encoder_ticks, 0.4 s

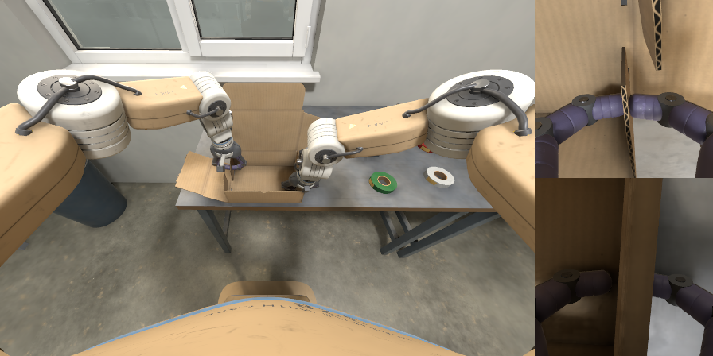R joints 96 6 -120 89 -58 -17 -99, 468 -111 5, 36 1 -93, 3 -100 0, 16, tips 0 -17 130, 0 16 131. L joints 95 0 -112 53 -68 8 55, 523 126 45, 17 -1 -99, 1 100 -1, 0, tips 0 10 129, 0 -5 131. Torso joints 433. Base. Head 0 52. Camera 99 1 535, 62 0 -79, 0 -100 0
3138,2112,688,3055,1392,1858,924,16,0,-17,130,0,16,131,3134,2049,775,2657,1273,2135,2679,0,0,10,129,0,-5,131,433,0,0,2048,2047,2639

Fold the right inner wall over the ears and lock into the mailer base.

3116,2100,671,3041,1406,1827,924,11,0,-14,130,0,11,131,3132,2044,772,2649,1275,2140,2674,0,0,-5,120,0,16,114,432,0,0,2048,2047,2637
